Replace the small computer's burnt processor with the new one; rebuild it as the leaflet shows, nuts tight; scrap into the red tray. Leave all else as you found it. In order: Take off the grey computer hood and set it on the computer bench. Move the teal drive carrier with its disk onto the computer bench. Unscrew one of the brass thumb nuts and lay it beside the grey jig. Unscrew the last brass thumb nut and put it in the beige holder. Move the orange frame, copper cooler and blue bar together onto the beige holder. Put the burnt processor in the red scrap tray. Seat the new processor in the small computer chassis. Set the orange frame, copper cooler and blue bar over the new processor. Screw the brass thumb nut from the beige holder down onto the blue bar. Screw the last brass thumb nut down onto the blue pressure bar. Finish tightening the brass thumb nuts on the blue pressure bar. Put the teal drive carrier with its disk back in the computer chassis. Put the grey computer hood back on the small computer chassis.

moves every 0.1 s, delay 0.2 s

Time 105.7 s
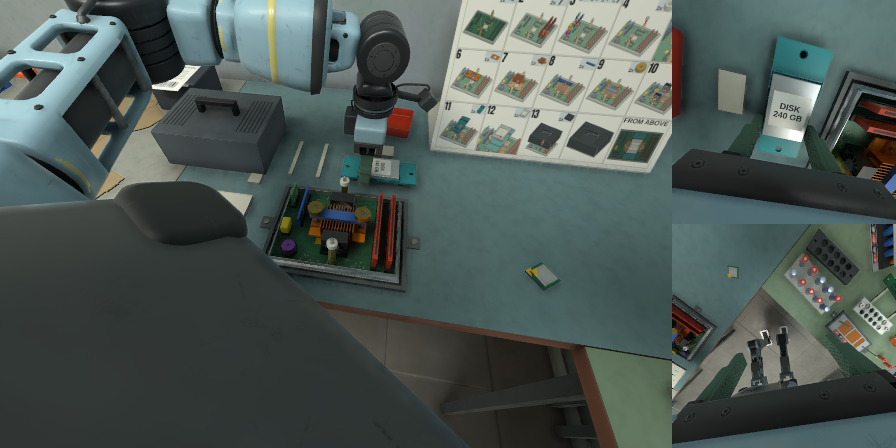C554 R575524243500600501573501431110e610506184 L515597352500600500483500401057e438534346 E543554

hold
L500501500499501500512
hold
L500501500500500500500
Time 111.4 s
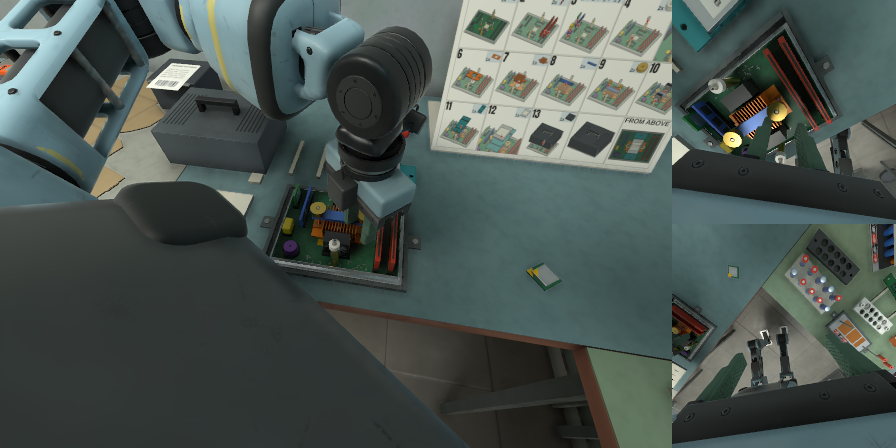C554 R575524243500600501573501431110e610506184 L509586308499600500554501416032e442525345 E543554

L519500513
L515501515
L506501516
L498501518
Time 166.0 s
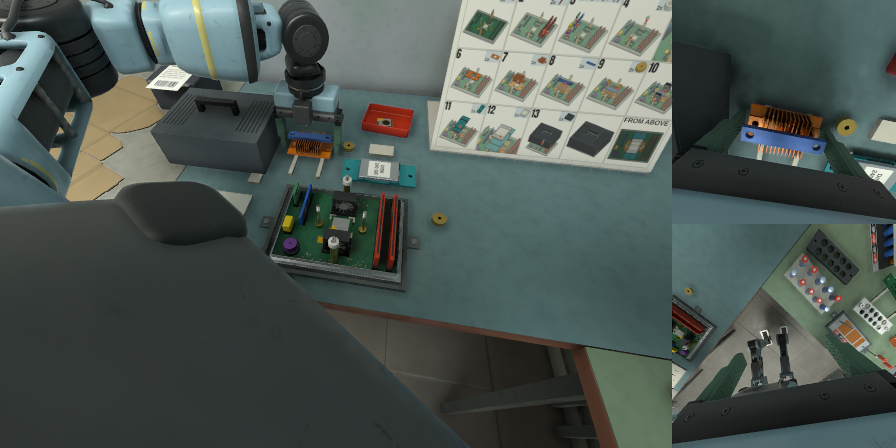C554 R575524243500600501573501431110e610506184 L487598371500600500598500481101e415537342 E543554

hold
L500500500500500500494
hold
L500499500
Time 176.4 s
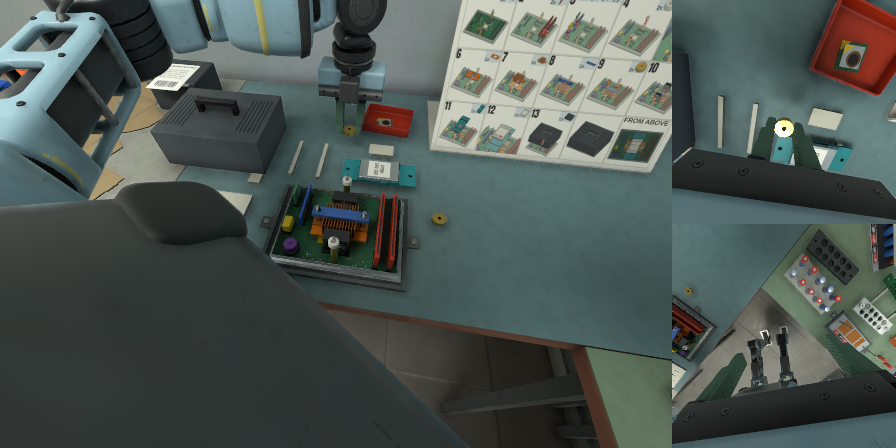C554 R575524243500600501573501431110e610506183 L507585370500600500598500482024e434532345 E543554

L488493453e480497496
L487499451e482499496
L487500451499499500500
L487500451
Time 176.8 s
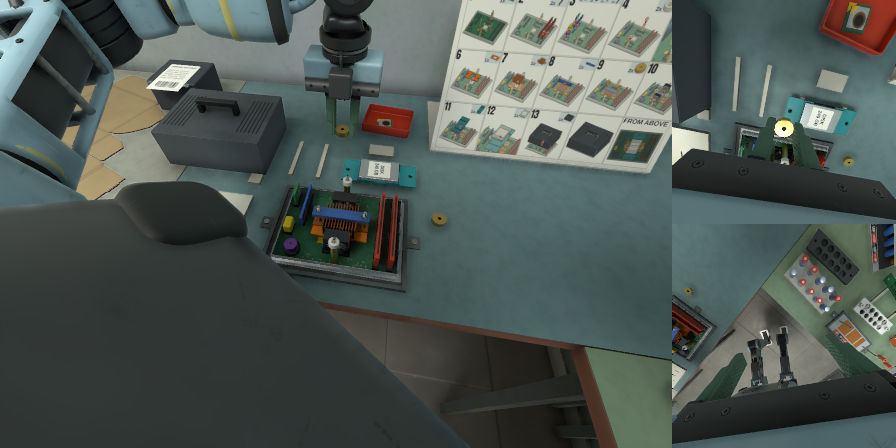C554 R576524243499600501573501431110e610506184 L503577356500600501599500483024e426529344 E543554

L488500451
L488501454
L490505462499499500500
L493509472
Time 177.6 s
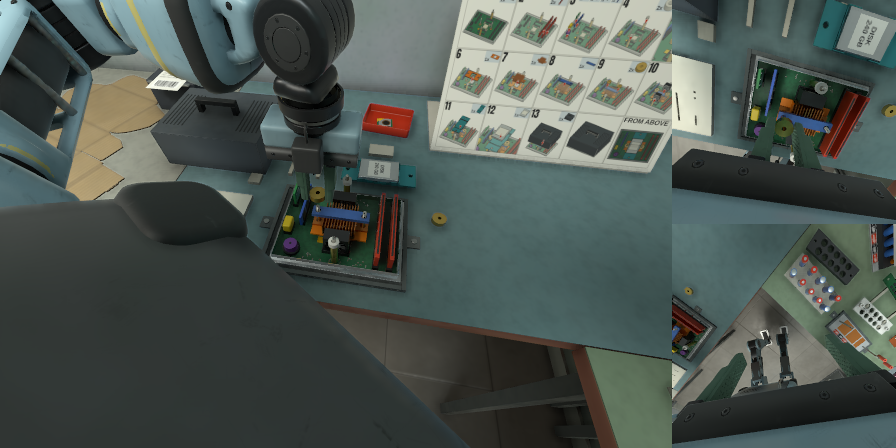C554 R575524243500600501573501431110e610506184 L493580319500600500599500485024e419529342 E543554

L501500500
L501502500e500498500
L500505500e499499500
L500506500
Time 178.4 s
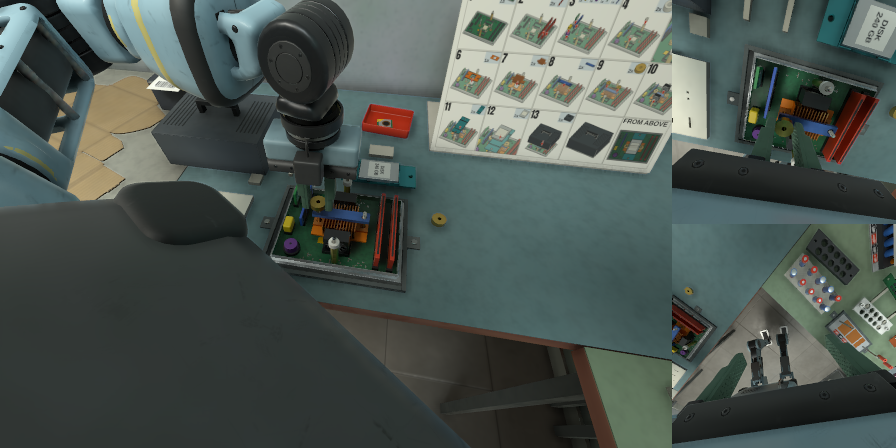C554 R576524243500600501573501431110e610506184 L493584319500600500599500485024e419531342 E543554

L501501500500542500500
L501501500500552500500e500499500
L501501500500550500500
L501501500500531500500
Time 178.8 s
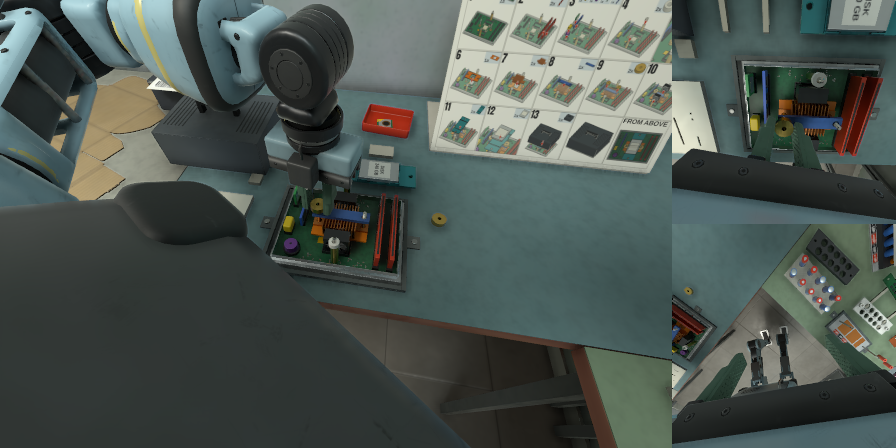C554 R576524243500600501573501431110e610506184 L493585319500600500593500463024e419532343 E543554

L501501500499512500500
hold
hold
L501501500500500499510
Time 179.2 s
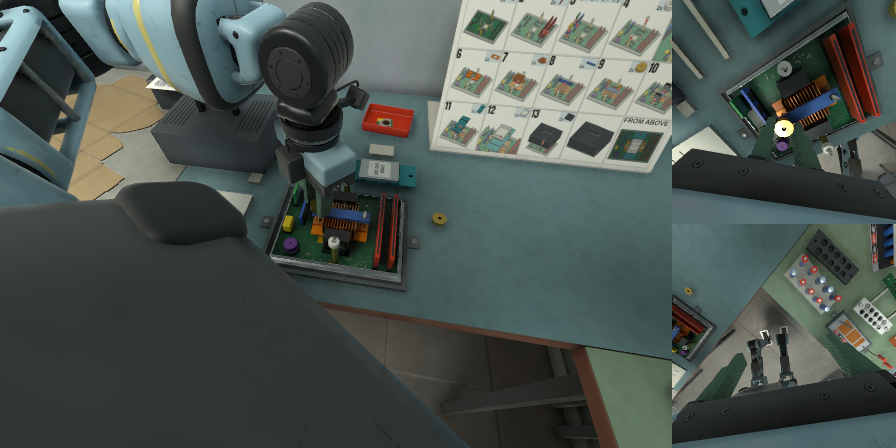C554 R575524243500600501573501431110e610506184 L493585319500600500558500419024e419531342 E543554

L501500500500500499508
L501502503
L501504505
L498504503
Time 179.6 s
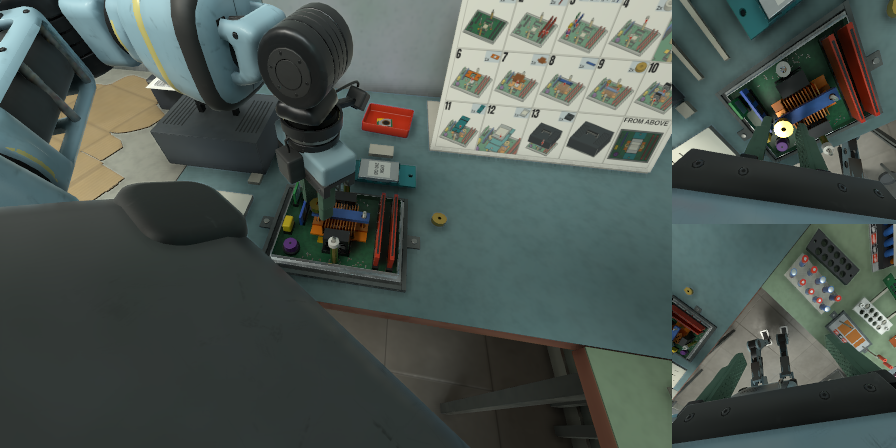C554 R575524243500600501573501431110e610506184 L493585319500600500558500418034e419531342 E543554

L493501499
L487500495
L483500493
L483500498
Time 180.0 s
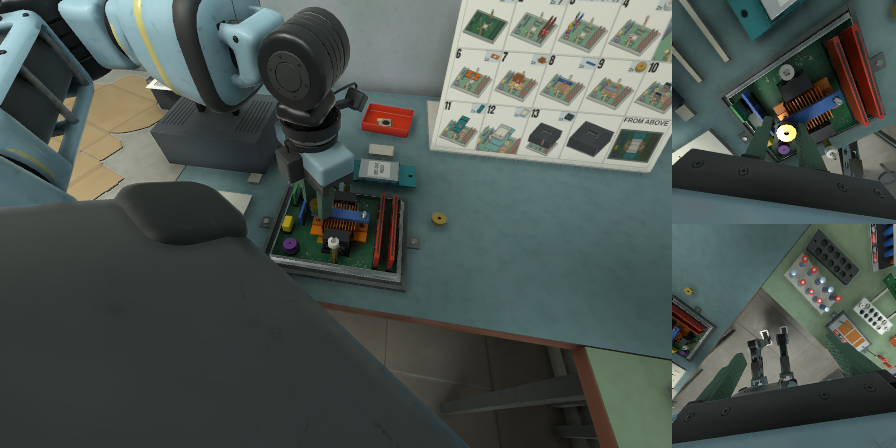C554 R575524243500600501573501431110e610506183 L493586320500600500558500418032e418532342 E543554

L486499506
L490499512
L495500515
L503500515
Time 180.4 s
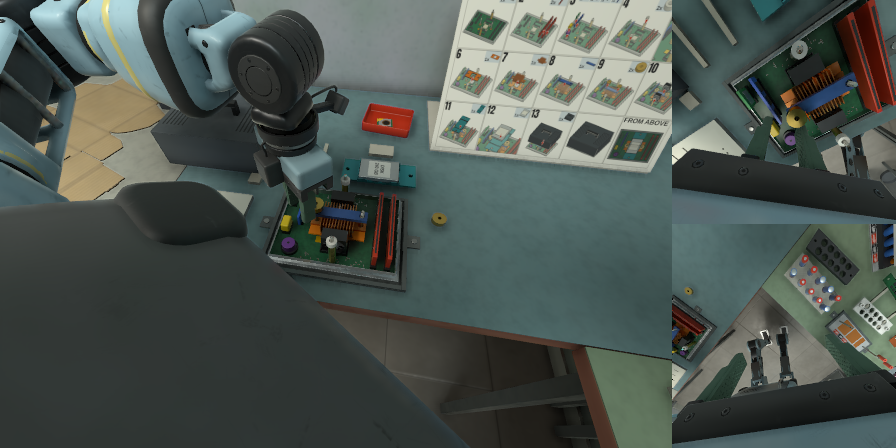C554 R575524243500600501573501431110e610506184 L486586319501600500558500418032e411533340 E543554

L511500516
L517500514
L520500509e517495505
L518500500
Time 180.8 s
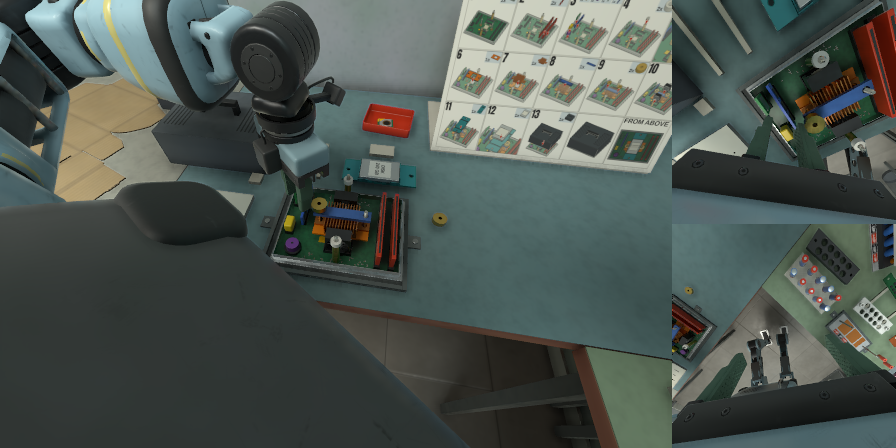C554 R575524243500600501573501431110e610506184 L486586325499600500557500418031e410534339 E543554

L516500492
L514500485
L508500482
L497500482
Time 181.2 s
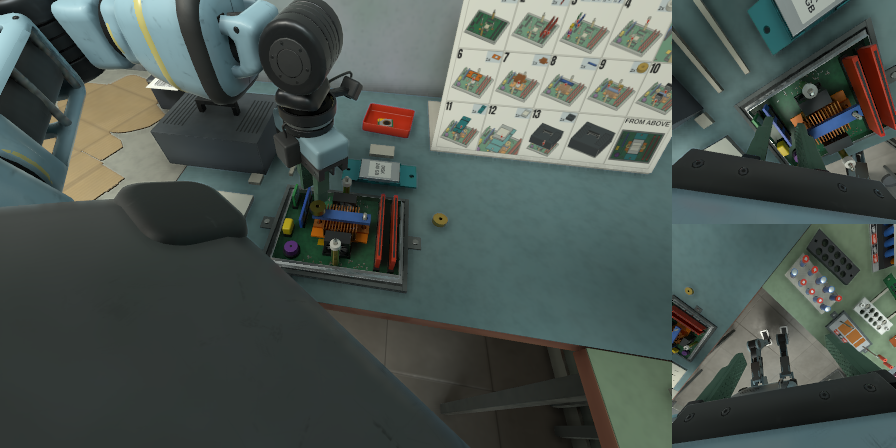C554 R575524243500600501573501431110e610506183 L492586327500600501558501418031e417532341 E543554

L487500482
L482499484
L482499490
L484500499
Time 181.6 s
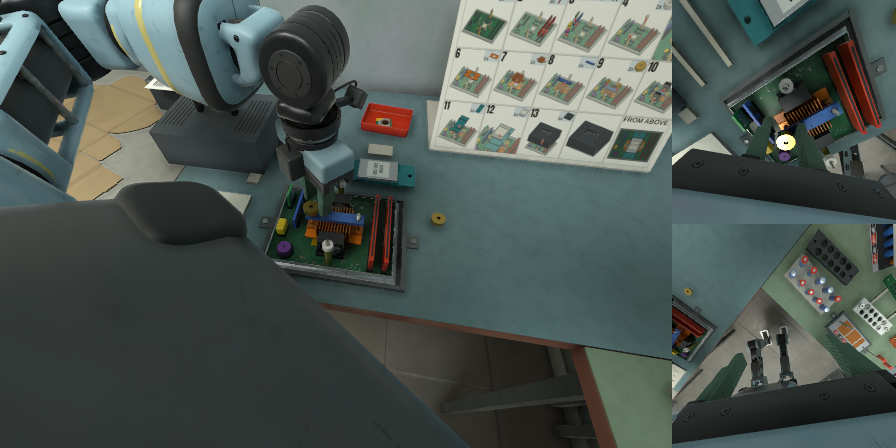C554 R575524243499600501573501431110e610506183 L492586320501600500558500419033e417532342 E543554

L486500507
L488500515
L493500517
L503500518
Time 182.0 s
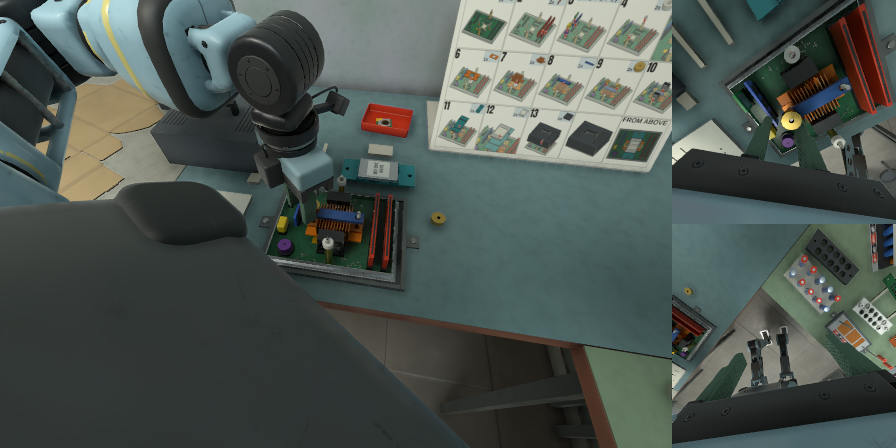C554 R575524243499600501573501431110e609506184 L486586319501600500558499418032e411534340 E543554

L513500517
L520500516e516495505
L520500511e517495506
L519500500e518496506
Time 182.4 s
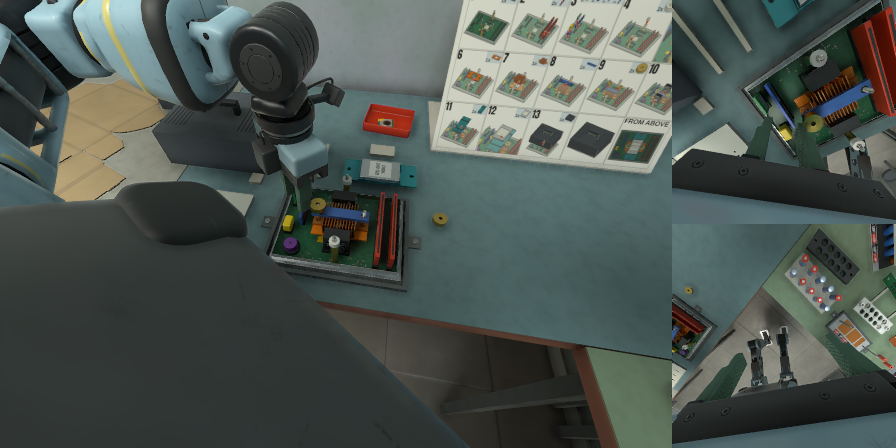C554 R575524243500600501573501431110e610506184 L486586325500600499557500418031e410534339 E543554

L516500491
L513500485
L507500483
L497500482
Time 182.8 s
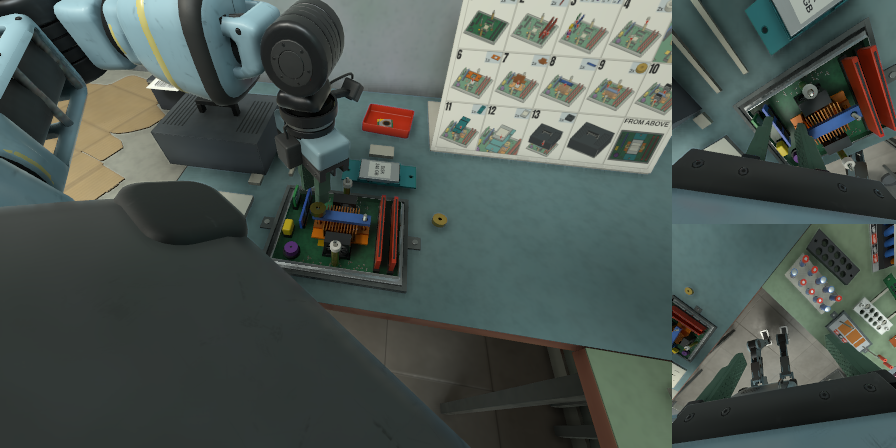C554 R576524243500600501573501431110e610506183 L492586327500600500558500418031e416533341 E543554

L487500481
L482500485
L482499491
L485500499
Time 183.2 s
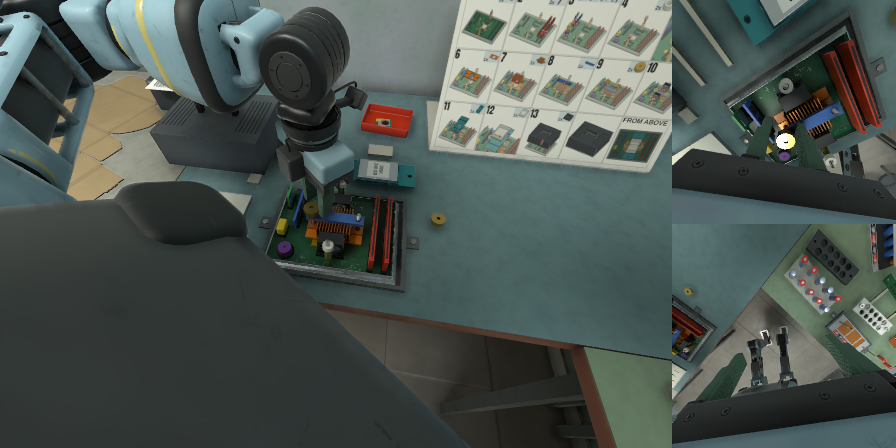C554 R575524243499600501573501431110e609506183 L493586321501600501558500419032e417533342 E543554

L486500508
L488500515
L493500517
L504500518
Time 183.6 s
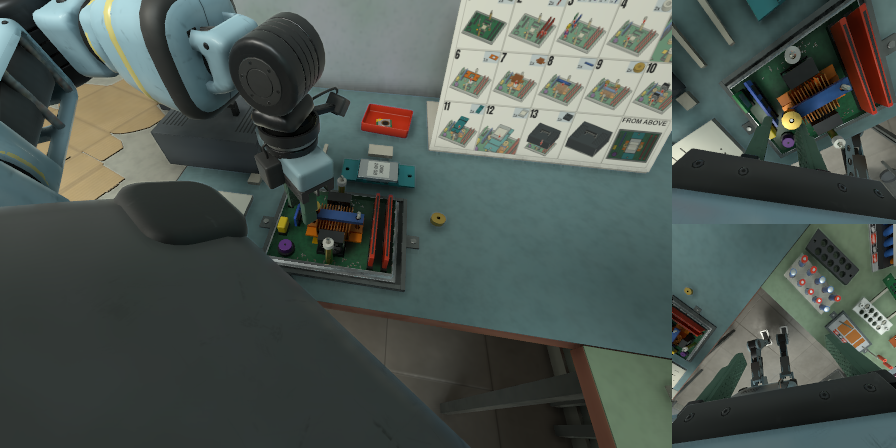C554 R575524243499600501573501431110e610506184 L486586319501600500557499418032e410534340 E543554

L514500516
L520500515
Re500500499 L520500510e517494506
L519500500
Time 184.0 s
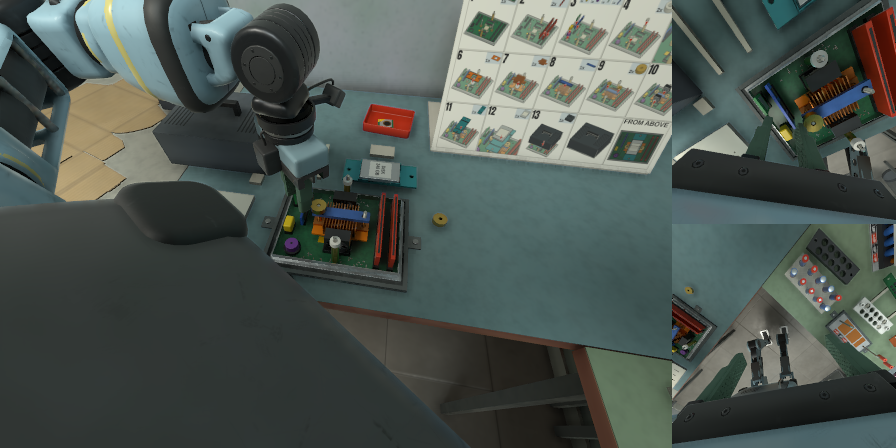C554 R576524243500600501573501431110e610506184 L486586325499600499557500418031e410534340 E543554

L517499492
L518499484
L515499481
L501499481
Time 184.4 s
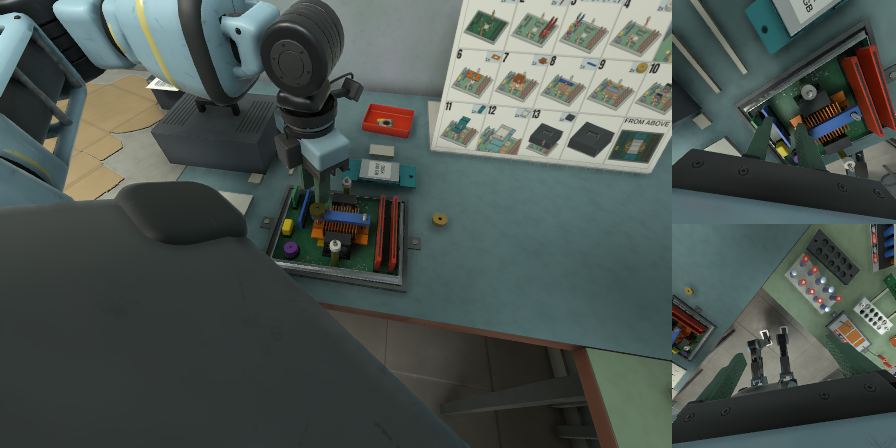C554 R575524243500600501573501431110e610506183 L492586327500600501558501418031e417532341 E543554

L489500484
L489500491
hold
L500500500
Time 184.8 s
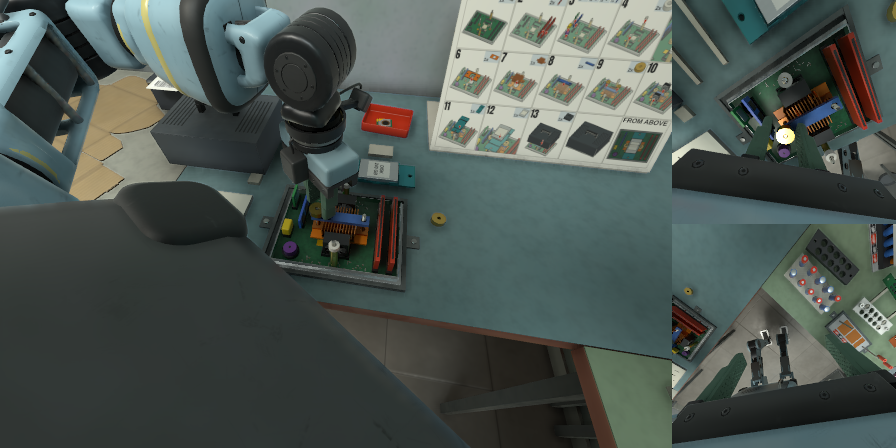C554 R575524243500600501573501431110e610506183 L493586319500600500558500418032e419532343 E543554

hold
hold
L502500498
L503500497500500500468
hold
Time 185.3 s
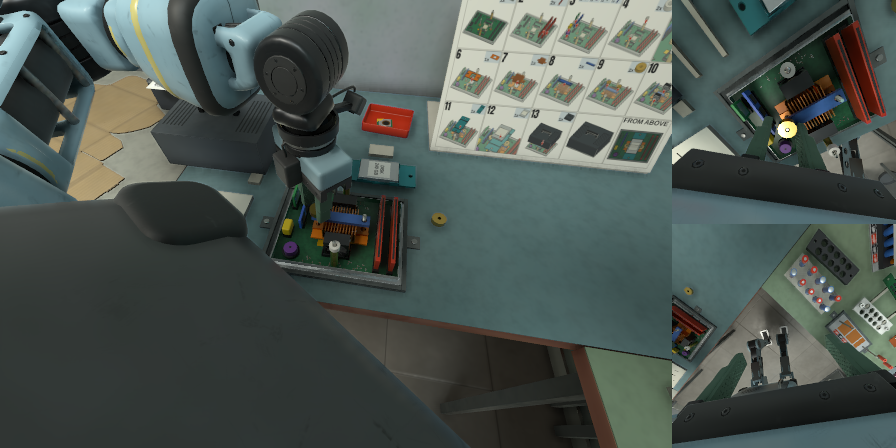C554 R575524243500600501573501431110e610506183 L492586318500600500558500418032e418532342 E543554

hold
L500500500
L500500500500503500500
L500500500500519500500
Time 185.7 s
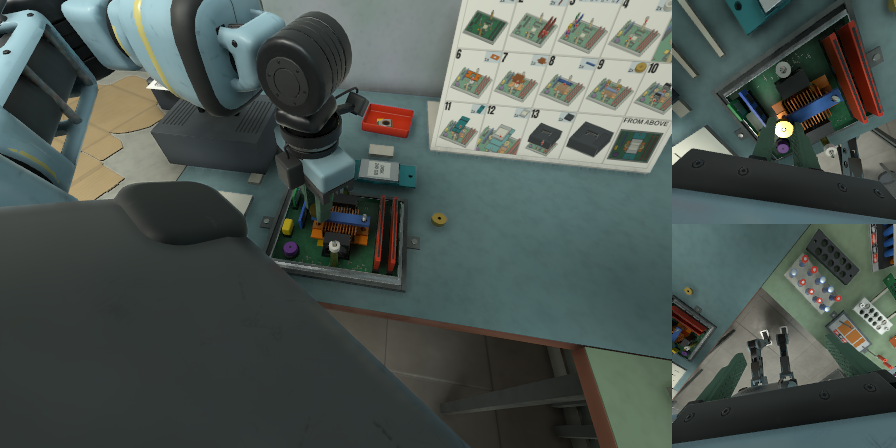C554 R575524243500600501573501431110e610506183 L493586318500600500558500418022e419532342 E543554

L500500500500536500500e502499499
L500500500500544500500
L500500500500546500500
L500500500500546500500
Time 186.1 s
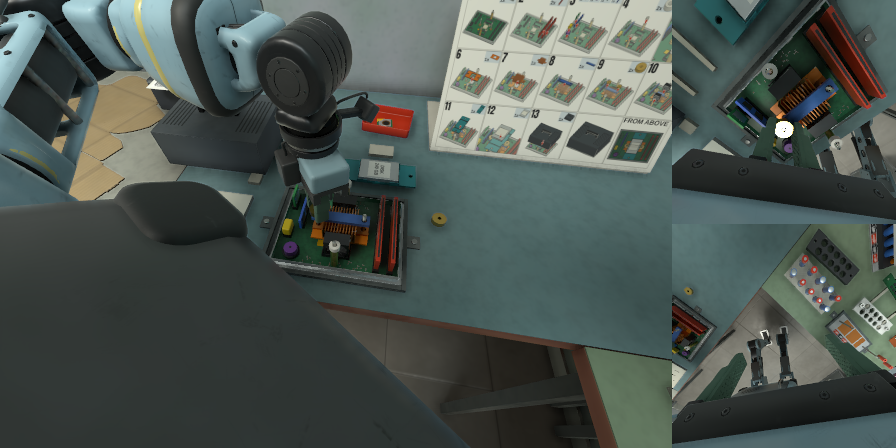C554 R575524243500600501573501431110e610506183 L493586318500600500533500406022e419532342 E543554

L500500500500545500500e501500501
L500500500500545500500
L500500500500546501500
L500500500500546501500e501500501
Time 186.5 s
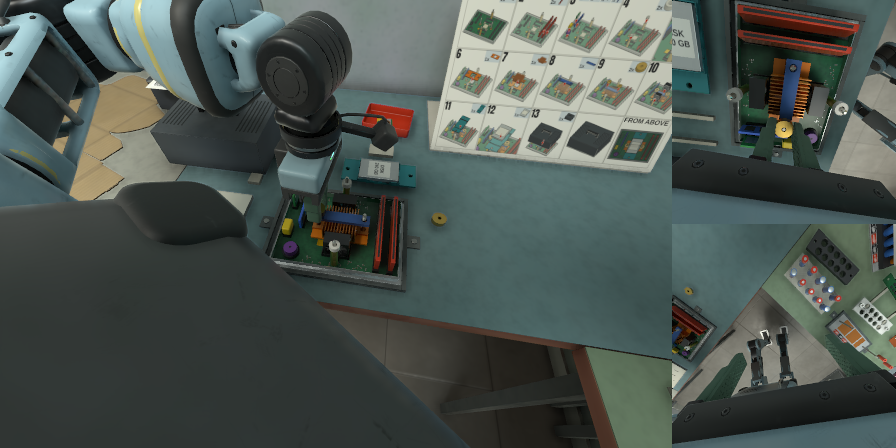C554 R575524243500600501573501431110e610506183 L493586318500600500474500404022e419533343 E543554

L500500500499542500500
L500500500499526500500
L500500500500510501500
hold
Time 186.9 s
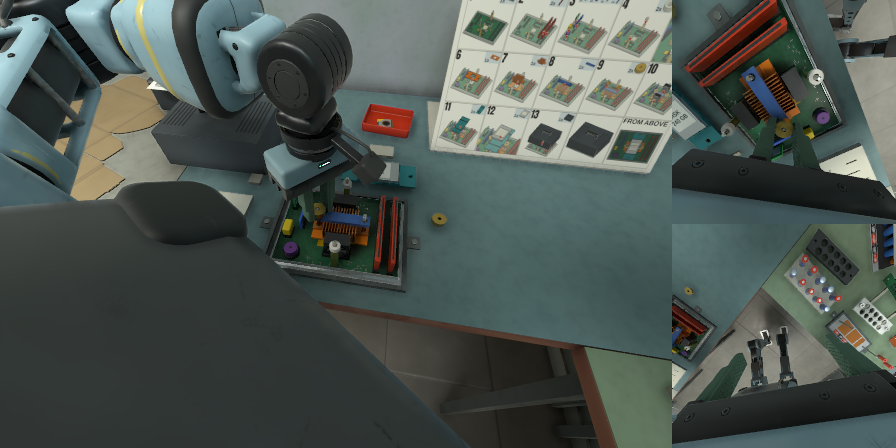C554 R576524243500600501573501431110e610506183 L493586318500600500415501448022e419533343 E543554

hold
L500500500500500500511
hold
hold
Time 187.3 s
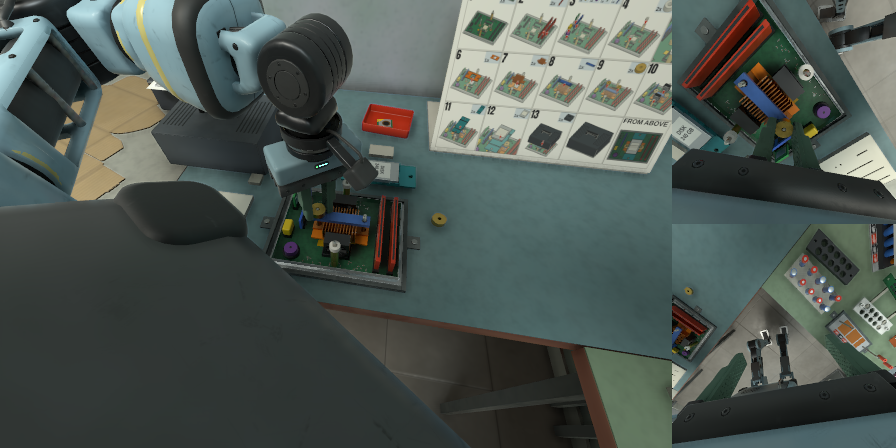C554 R576524243500600501573501431110e610506183 L493586318500600500410500456022e420534343 E543554

hold
hold
L500496500
L501490500500499500500
L506483501500496500500
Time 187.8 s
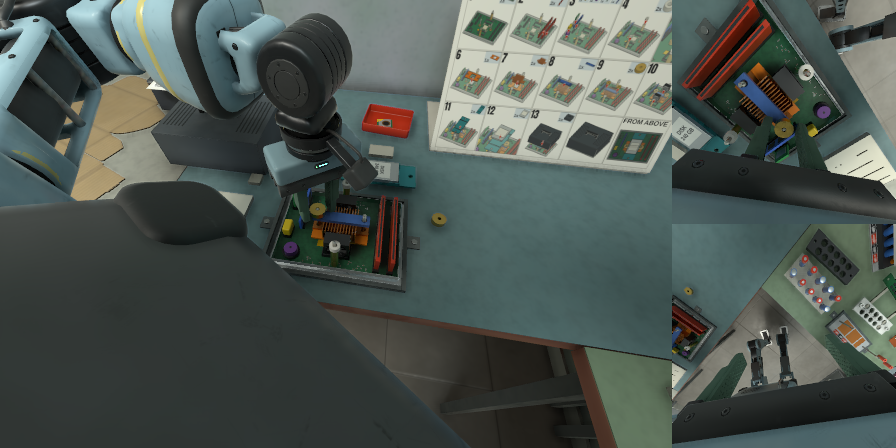C554 R576524243500600501573501431110e610506183 L493586318500600500410501456033e420534343 E543554

L514479501500491500500
L527485503500481500500e529486504
L538494504500473500500
L544499504500470500500
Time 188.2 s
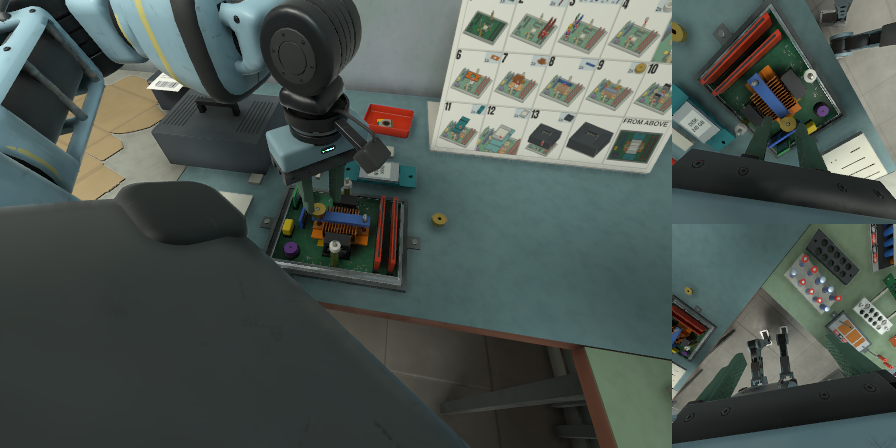C554 R576524243500600501573501431110e610506183 L496580318500600500414501450033e423531343 E543554

L546500504500469500500
L545501504500468500500
L545501504501468500500e543493497
L545501504501468500500e540492495
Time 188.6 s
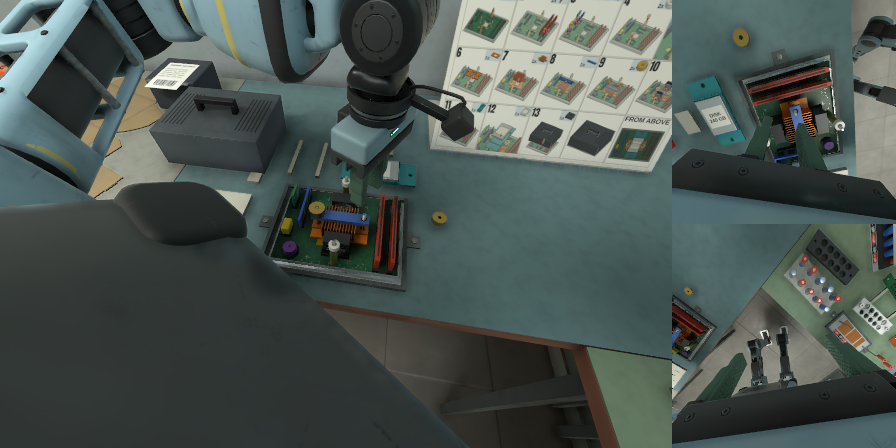C554 R575523243500600501573501431110e609506183 L511577319500600500438500421033e441526345 E543554

L545503504501469499500
L541513504500471499500
L536523504500475499500
L524529503501483500500
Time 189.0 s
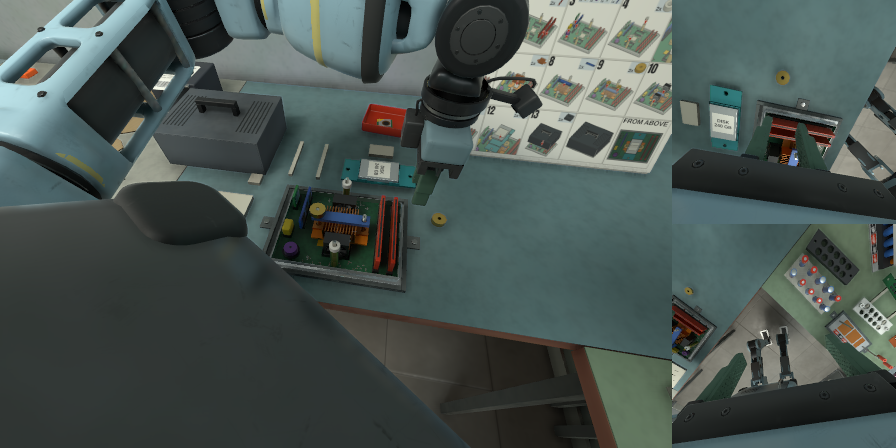C554 R575524243500600501573501431110e610506183 L534579321499600500488500401033e460525343 E543554

L512529501501491500500
L504522500500497499500
L500514500e499505501
L499506501e500499500
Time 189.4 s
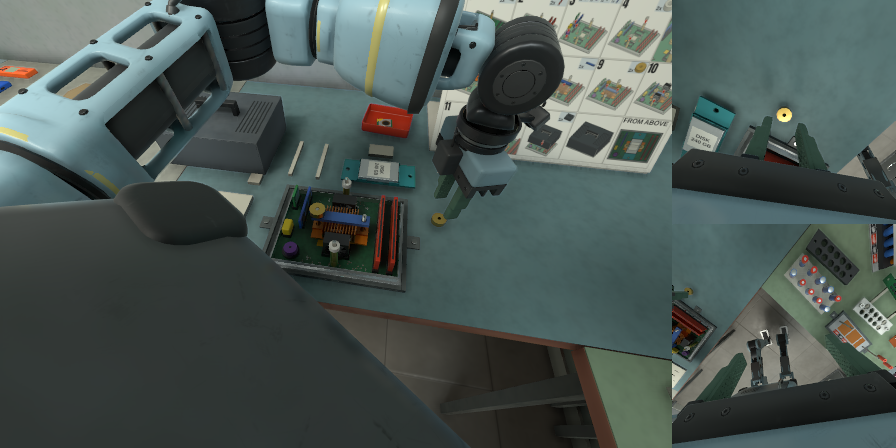C554 R575524243500600501573501431110e610506183 L545590322499600500515500401033e470530341 E543554

L500502500
hold
hold
L499505500
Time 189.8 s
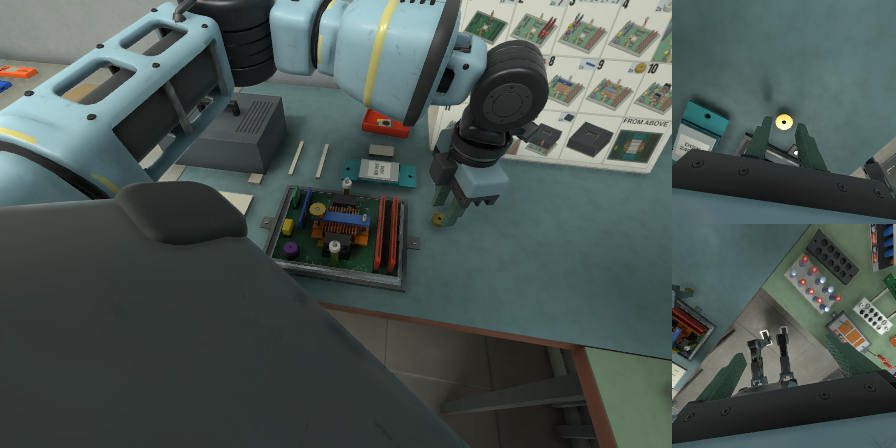C554 R576524243500600501573501431110e610506183 L545594322500600500515500401033e470531341 E543554

L499510500
L500512500
L500510500
L500506500
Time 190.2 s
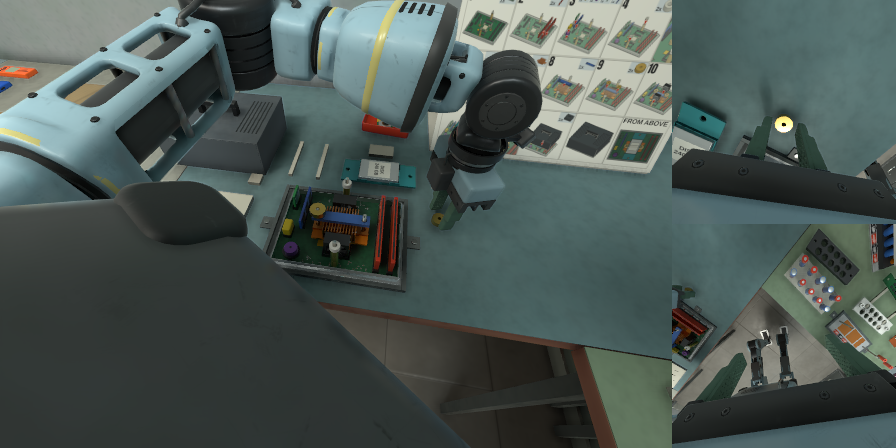C554 R576524243500600501573501431110e610506183 L545596322500600500515500401033e470533341 E543554

hold
hold
hold
L500500500500500500495
hold
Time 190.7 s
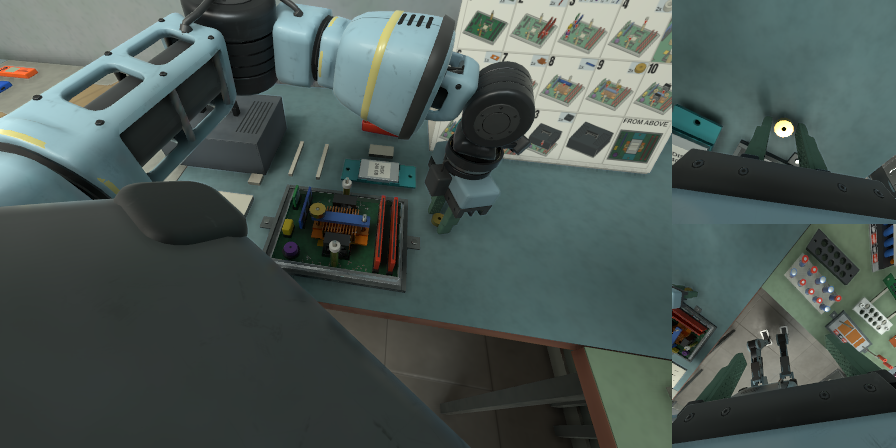C554 R576524243500600501573501431110e610506183 L545599322500600500515500401033e470534341 E543554

L500500500500500500495
hold
L500500500500500500495
hold
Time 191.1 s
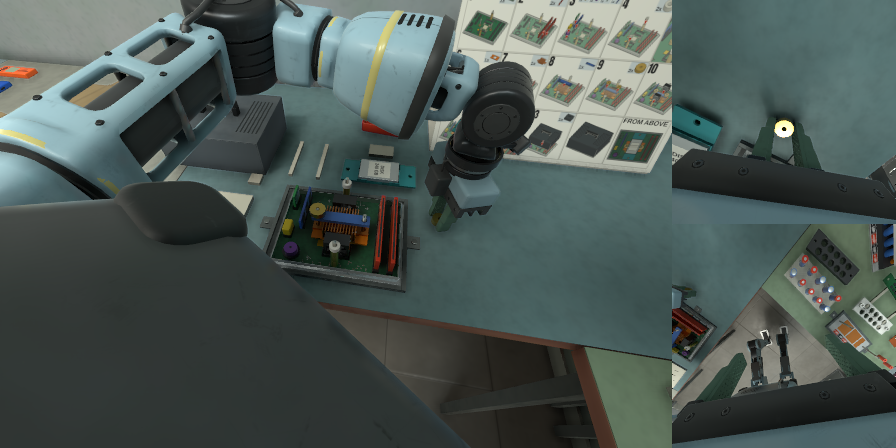C554 R576524243500600501573501431110e610506183 L545599322500600500515500401024e470534341 E543554

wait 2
L500497500
L500493500
L500484500
L500475500
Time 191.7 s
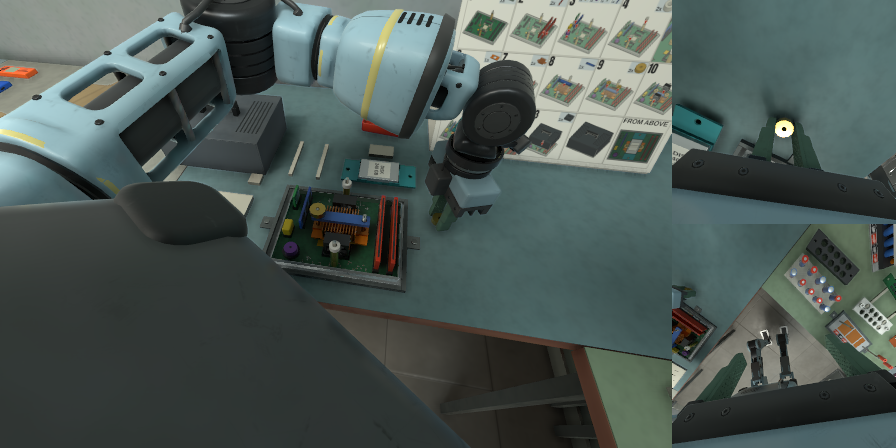C554 R576524243500600501573501431110e610506183 L545598322500600500515500401023e470534341 E543554

L496466499500495500500
L490459497500488500500e491476499
L482463496500481500500
L475477495500474501500
